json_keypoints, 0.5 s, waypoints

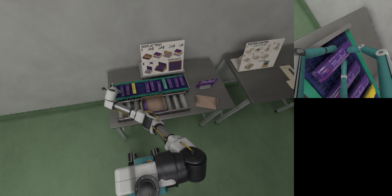R 755 177 22, 65 3 -76, 41 -85 32, 30, tips 0 -23 199, 15 8 197, -19 14 199. Base. Head -10 62. Camera 41 -13 1111, 46 -8 -88, -17 -99 0
{"arm": {"points": [676.7, 173.6, 113.3, 744.6, 198.1, 14.2, 765.3, 155.5, 30.4], "thumb": [0.0, -23.5, 198.9], "index": [14.7, 8.4, 197.3], "middle": [-19.2, 14.1, 199.3]}, "base": [0.0, 0.0, 0.000], "head": [-0.173, 1.083]}

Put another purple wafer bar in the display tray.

{"arm": {"points": [677.1, 172.2, 143.5, 747.6, 191.7, 46.8, 762.3, 161.8, 57.8], "thumb": [0.0, -17.4, 197.8], "index": [13.2, 8.0, 197.9], "middle": [-12.2, 4.0, 196.3]}, "base": [-0.1, 0.7, 0.000], "head": [-0.172, 1.083]}
